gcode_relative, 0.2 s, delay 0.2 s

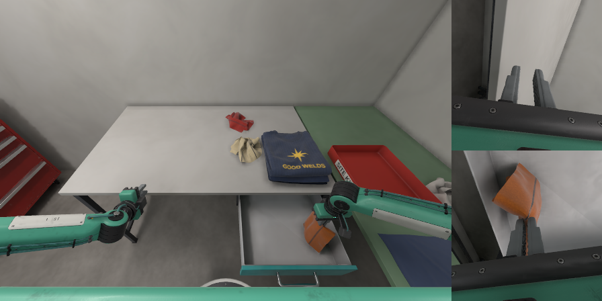R 401 -387 795, 0 -7 -100, -2 100 -7, 4. L 509 346 861, 88 4 -46, 46 4 89, 20. Base. Head 0 45. Camera 135 0 1469, 71 0 -71, 0 -100 0

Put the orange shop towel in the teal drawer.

T1 G91 G1 X0.1 Y20.8 Z-11.9 A-4.2 B-0.2 C0.0 S6.5
